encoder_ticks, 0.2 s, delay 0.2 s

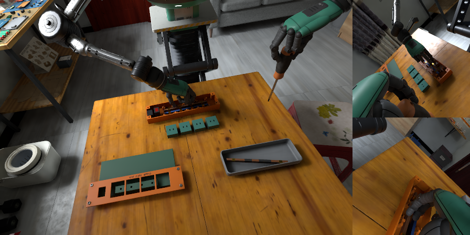R joints 45 57 -72 116 79 -45 -48, 346 -75 715, 6 5 -100, -4 100 5, 45, tips 15 18 124, 24 77 125, 6 77 126, -10 40 66, -21 39 59. L joints 120 71 -116 106 132 -65 -75, 440 224 928, 4 -4 -100, 12 99 -3, 24, tips 14 -27 124, 23 -65 125, 6 -67 126, -10 -43 56, -21 -38 54. Torso joints 218. Base. Camera 856 -111 1237, -64 1 -77, 13 99 -10
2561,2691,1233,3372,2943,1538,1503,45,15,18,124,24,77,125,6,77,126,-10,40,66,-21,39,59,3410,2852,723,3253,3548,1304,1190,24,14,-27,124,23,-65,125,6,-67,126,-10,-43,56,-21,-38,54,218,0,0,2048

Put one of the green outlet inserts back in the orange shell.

2624,2662,1227,3438,2826,1402,1670,45,15,17,124,23,77,125,6,77,126,-11,40,66,-22,40,59,3410,2851,723,3253,3548,1304,1190,9,17,-54,115,22,-54,121,6,-52,120,-11,-43,55,-20,-38,54,218,0,0,2048
